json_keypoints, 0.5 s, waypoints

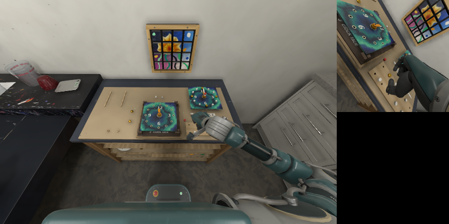R 427 -161 905, 10 -15 -98, 93 36 4, 15, tips 18 26 107, 17 68 108, 7 44 74, -10 40 66, -21 39 60. Base. Head 0 54. Camera 125 -4 1454, 59 0 -81, 0 -100 0
{"arm": {"points": [414.5, -142.6, 1022.7, 410.5, -166.8, 903.9, 443.1, -154.4, 905.4], "thumb": [17.5, 25.8, 106.6], "index": [17.3, 67.6, 108.1], "middle": [6.6, 43.7, 73.7], "ring": [-9.7, 40.3, 65.8], "little": [-21.0, 38.8, 59.9]}, "base": [0.0, 0.0, 0.000], "head": [-0.001, 0.941]}

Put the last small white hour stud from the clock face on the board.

{"arm": {"points": [417.8, -160.0, 1023.1, 402.1, -164.9, 902.9, 435.9, -155.8, 903.2], "thumb": [17.5, 25.9, 106.5], "index": [17.3, 66.8, 108.1], "middle": [6.6, 43.7, 73.8], "ring": [-9.8, 40.4, 65.7], "little": [-20.7, 38.8, 59.8]}}
